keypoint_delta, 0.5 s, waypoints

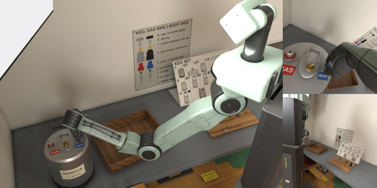R -330 1089 1004, 0 100 0, -5 0 100, 22, tips 20 34 149, 31 75 151, 8 75 150, -14 51 67. Base. Camera 2115, -2 64 77, 100 3 0

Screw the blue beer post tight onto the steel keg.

R499501501536500503467500495t500496500i500507500m500505500r500499506 B500500500
